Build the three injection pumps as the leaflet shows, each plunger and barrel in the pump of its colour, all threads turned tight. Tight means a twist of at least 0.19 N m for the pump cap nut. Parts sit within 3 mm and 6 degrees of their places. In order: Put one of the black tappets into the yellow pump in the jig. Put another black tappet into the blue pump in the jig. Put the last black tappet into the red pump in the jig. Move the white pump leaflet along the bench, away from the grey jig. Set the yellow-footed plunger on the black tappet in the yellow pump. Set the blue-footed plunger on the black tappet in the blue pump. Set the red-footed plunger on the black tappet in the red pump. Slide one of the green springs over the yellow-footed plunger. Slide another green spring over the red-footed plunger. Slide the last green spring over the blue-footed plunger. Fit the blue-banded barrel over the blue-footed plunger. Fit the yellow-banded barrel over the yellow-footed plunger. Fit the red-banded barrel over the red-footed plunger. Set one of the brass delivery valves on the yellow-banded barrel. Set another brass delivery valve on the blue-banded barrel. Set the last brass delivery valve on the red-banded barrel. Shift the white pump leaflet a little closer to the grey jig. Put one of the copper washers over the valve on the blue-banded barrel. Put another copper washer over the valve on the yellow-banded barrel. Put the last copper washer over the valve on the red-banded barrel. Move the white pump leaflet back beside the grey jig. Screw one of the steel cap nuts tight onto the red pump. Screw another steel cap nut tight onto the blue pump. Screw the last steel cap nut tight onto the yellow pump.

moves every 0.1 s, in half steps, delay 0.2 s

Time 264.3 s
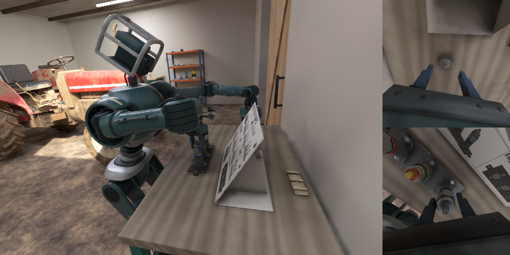C520 R499601441500600500568500427050e490535367 L576603492500600500410500544062e526552548

hold
hold
hold
R500500500498508501500
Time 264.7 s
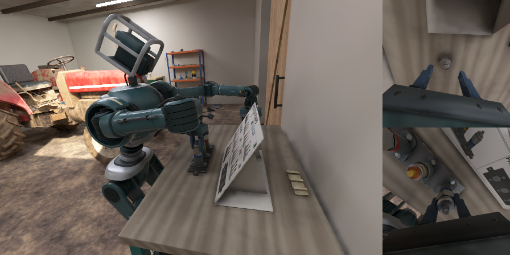C520 R499601441500600501569500427038e490535367 L576603492500600500410500544062e526552548

R500500500498548501500
R500500500500594500500
R500500500500616500500
R500500500500618500500
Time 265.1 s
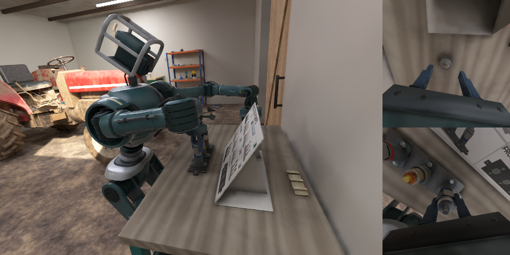C520 R499601441500600500539500408038e490535368 L576603492500600500410500544062e526552548

R501500498500620500500
R501500498500620500500e497480505
R501500498500620500500
R501500498500620500500
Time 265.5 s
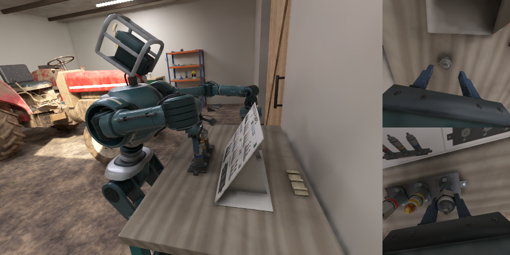C520 R499601441500600500454500411038e490532368 L576603492500600500410500544062e526551548

R501500498500620500500
R501500498500620500500
R499500496500620500500e496482501
R499500496502622499500
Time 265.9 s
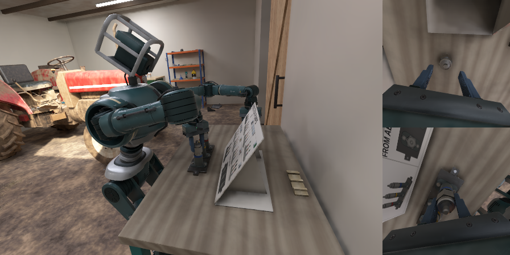C520 R499601441500600500401500490038e490529369 L576603492500600500410500544062e526551548

R499500496502620499500
R499500496500620500500e495480504
R499500496500620500500
R499500496500620500500
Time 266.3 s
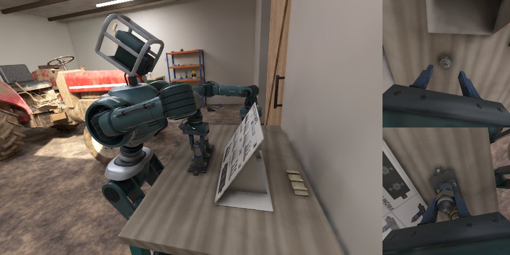C520 R499601441500600500422500562038e489526370 L576603492500600500410500544062e526551548

R499500496500622500500e494474508
R499500496500620500500
R499500496502620499500
R499500498502620499500
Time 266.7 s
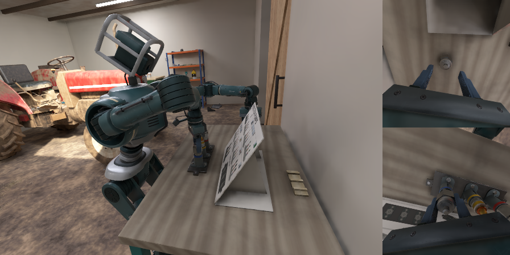C520 R499601441500600500499500600038e488521372 L576603492500600500410500544062e526551548

R499500498502620499500
R499500498502618499500e491472511
R499500498502618499500
R499500498502612499500
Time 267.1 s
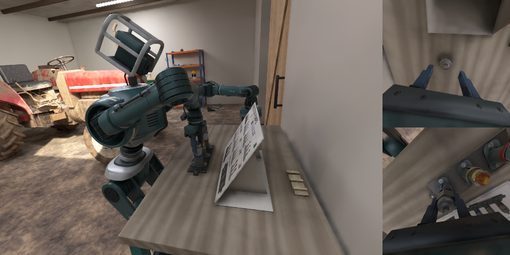C520 R499601441500600500577500564038e487516374 L576603492500600500410500544062e526551548

R499500498502572499500
hold
hold
hold
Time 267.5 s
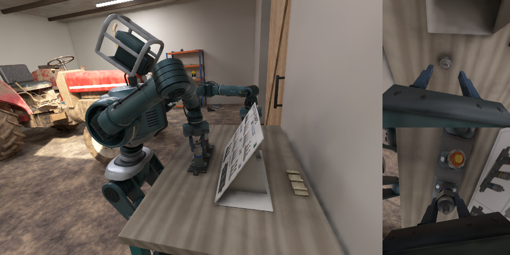C520 R499601441500600500599500516038e486512376 L576603492500600500410500544062e526552548

R499500498500500500512
hold
hold
hold
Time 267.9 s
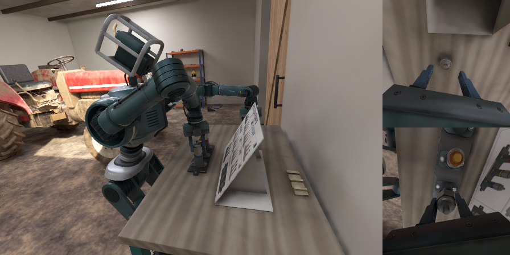C520 R499601441499600499599501516050e486512376 L576603492500600500410500544062e526552548

R501500502502474499500
R501500502500426500500
R500500500500394500500
R500500500500384500500
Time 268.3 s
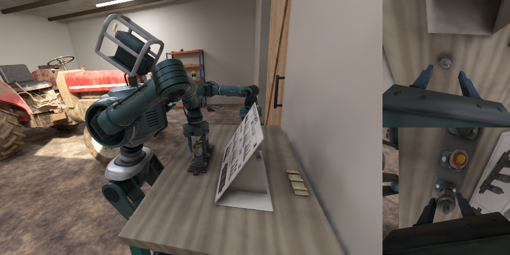C520 R499601441500600500592500539050e486514375 L576603492500600500410500544062e526552548

R500500500500382500500e506520490
R500500500500382500500
R500500500499384498500
R500500500499382498500
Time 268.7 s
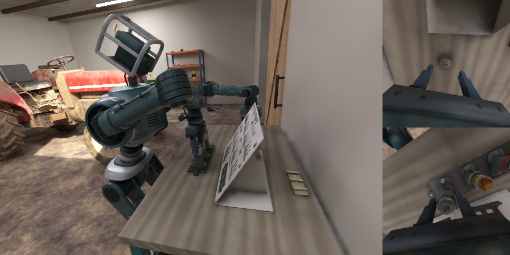C520 R499601441499600500530500596050e488519372 L576603492500600500410500544062e526551548

R500500500500380500500
R500500500500382500500e504520491
R500500500500384500500
R500502500500382500500
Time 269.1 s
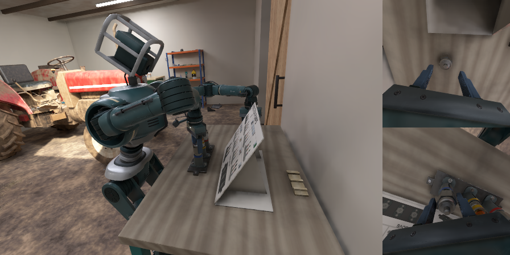C520 R499601441500600500446500584050e489524370 L576603492500600500410500544062e526551548

R500500500500382500500e503516495
R500500500500382500500
R500500500500382500500
R500500500500382500500e501512498
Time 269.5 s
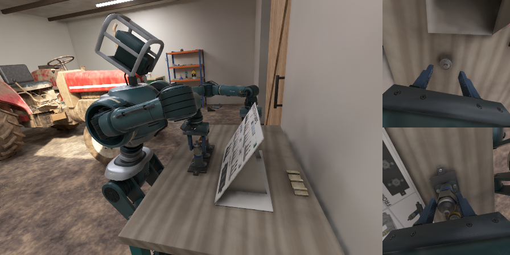C520 R499601441500600500401500513050e490528369 L576603492500600500410500544062e526551548

R500500500499382498500
R500500500499382498500
R498500501500382500500
R500500500500382500500e502510499
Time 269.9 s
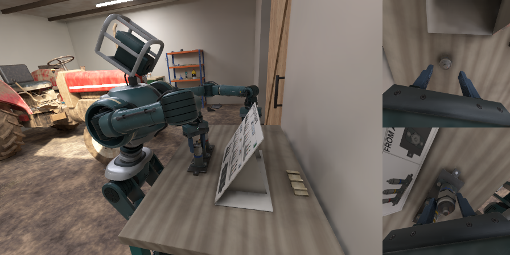C520 R499601441500600500435500424050e490531368 L576603492500600500410500544062e526552548

R500500500500384500500
R500500500498382501500
R500500500498382501500
R501500502500382500500
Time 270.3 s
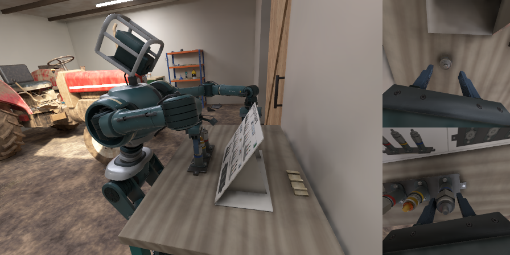C520 R499601441500600500505500400050e490534368 L576603492500600500410500544062e526551548

R500502500500408500483e500502500
R500500500500454500500
hold
hold
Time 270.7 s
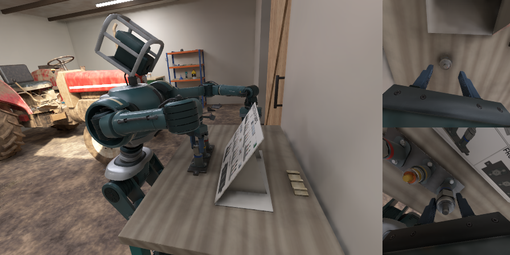C520 R499601441500600500563500423039e491535368 L576603492500600500410500544062e526552548

hold
hold
R500500500500526500500
R500500500500572500500
R500500500500606500500
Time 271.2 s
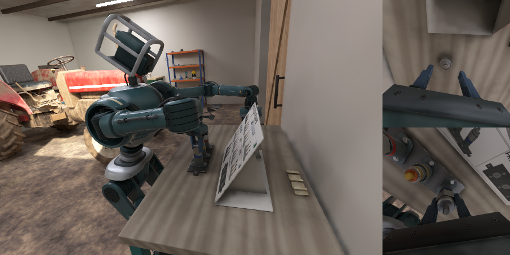C520 R499601441500600500552500414038e491535368 L576603492500600500410500544062e526551548

R500500500500616500500
R499500498500618500500
R501500498500618500500
R501500498500618500500e497482503
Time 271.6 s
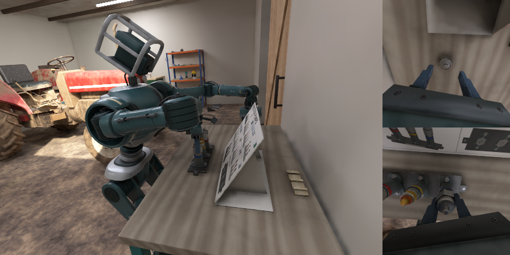C520 R499601441500600500469500405038e490534368 L576603492500600500410500544062e526552548

R501500498500618500500
R501500498500620500500
R501500498500620500500
R499500496500618500500
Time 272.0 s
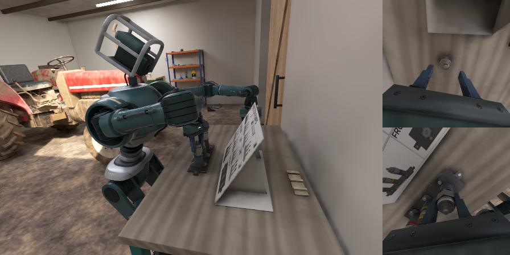C520 R499602441500600500412500452038e490531369 L576603492500600500410500544062e526552548

R499500496500618500500e496482501
R499500496500618500500
R499500496500618500500
R499500496500618500500e495478504
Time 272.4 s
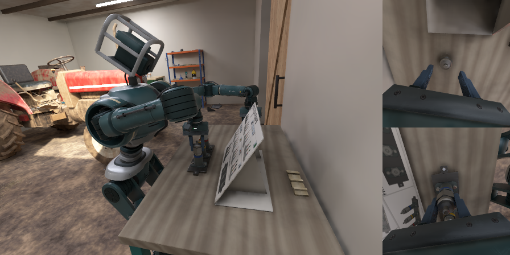C520 R499602441500600500411500546038e490527370 L576603492500600500410500544062e526551548

R499500496500620500500
R499500496500618500500
R499500496500618500500
R499500496502620499500e491474507
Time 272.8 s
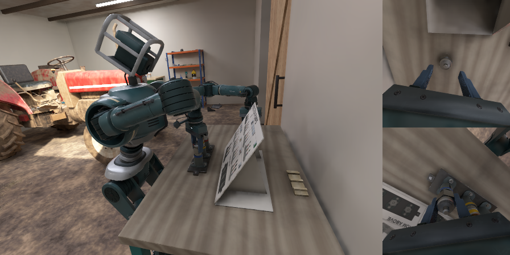C520 R499602441500600500468500595038e489523371 L576603492500600500410500544062e526551548

R499500498502618499500
R499500498500618500500
R499500498500618500500
R499500498500618500500
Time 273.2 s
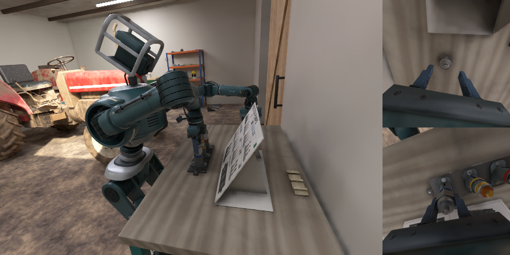C520 R499602441500600500552500585038e488518373 L576603492500600500410500544062e526551548

R499500498502620499500
R499500498502592499500
R499500498500544500500
hold
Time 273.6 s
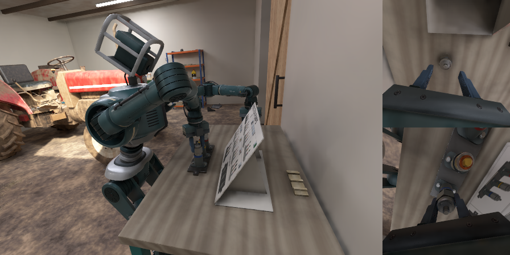C520 R499602441500600500598500519038e486514375 L576603492500600500410500544062e526551548

R499500498500502500500
hold
hold
R499500498500498500512
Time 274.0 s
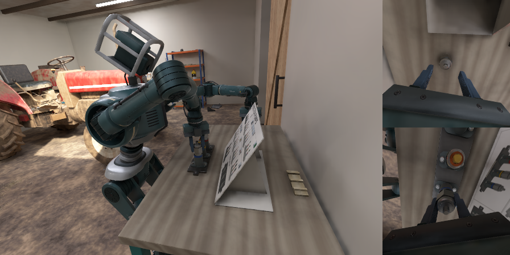C520 R499602441500600500599500516038e486514375 L576603492500600500410500544062e526551548

hold
hold
hold
R501500502500474500500
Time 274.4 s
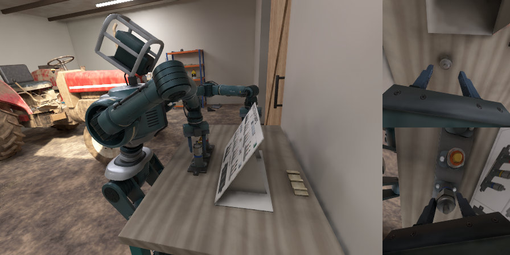C520 R499602441500600500599500517050e486514375 L576603492500600500410500544062e526551548

R501500502500428500500e504512491
R500500500500394500500
R500500500500384500500
R500500500500384500500
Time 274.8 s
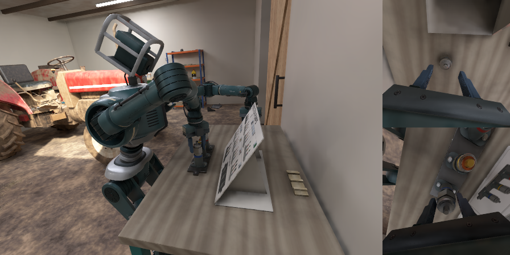C520 R499602441500600500581500558050e487516374 L576603492500600500410500544062e526551548

R500500500500382500500e504518493
R500500500500382500500
R500500500500382500500
R500500500500382500500
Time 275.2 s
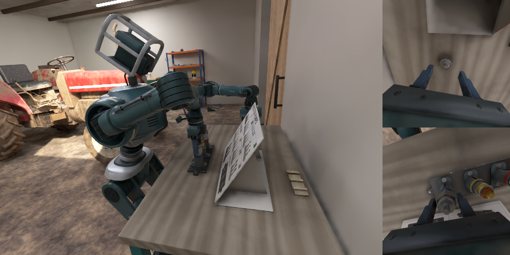C520 R499602441499600500497500600050e488521372 L576603492500600500410500544062e526551548

R500500500499382498500
R500500500500382500500e503514495
R500500500500382500500
R500500500500382500500
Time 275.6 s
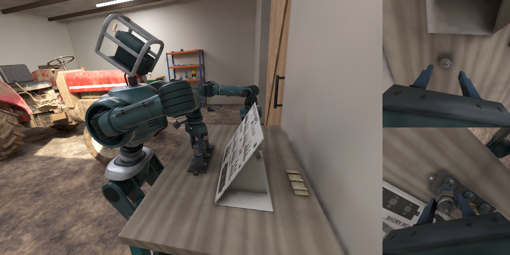C520 R499602441500600500422500562050e489526370 L576603492500600500410500544062e526551548

R500500500500382500500
R500500500500382500500e502516493
R500500500500382500500
R500500500500382500500
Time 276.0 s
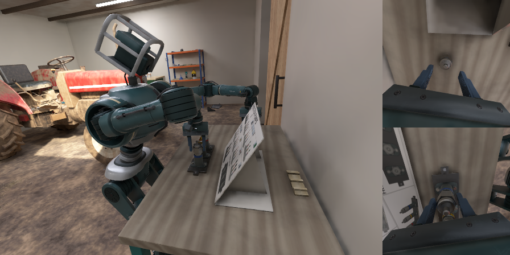C520 R499602441500600500402500480050e490530369 L576603492500600500410500544062e526551548

R500502500500382500500e501512498
R500500500500382500500
R500500500500382500500
R500500500500382500500
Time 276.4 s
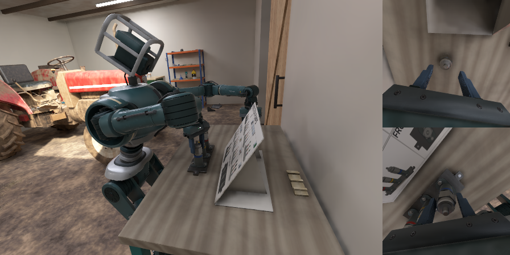C520 R499602441500600500443500418050e490532368 L576603492500600500410500544062e526551548

R500500500500382500500e501510498
R501500502500382500500
R498500501499382498500
R498500501499406498483
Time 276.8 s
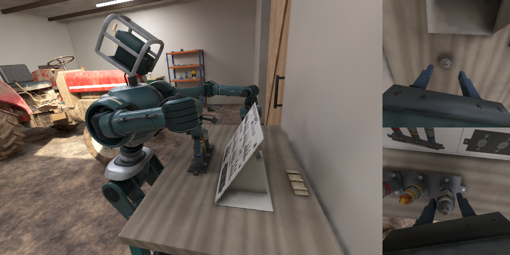C520 R499602441500600500526500403050e491535368 L576603492500600500410500544062e526551548

R500500500500454500500
hold
hold
hold
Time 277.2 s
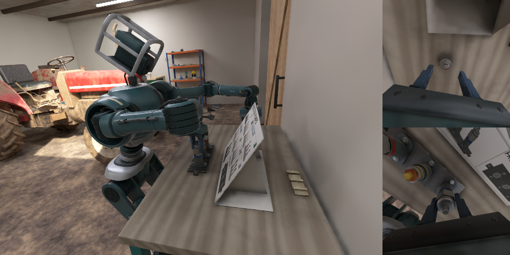C520 R499602441500600500564500423038e491537367 L576603492500600500410500544062e526551548

hold
R500500500500526500500e499490502
R500500500500572500500
R502500499500606500500
R502500499500618500500
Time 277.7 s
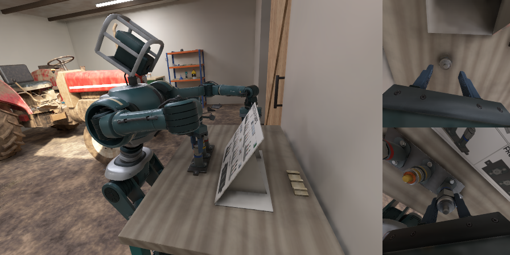C520 R499602441500600500534500406038e491535368 L576603492500600500410500544062e526552548

R502500499500618500500e499486502
R501500498500618500500
R501500498500618500500
R501500498501620502500e498488501
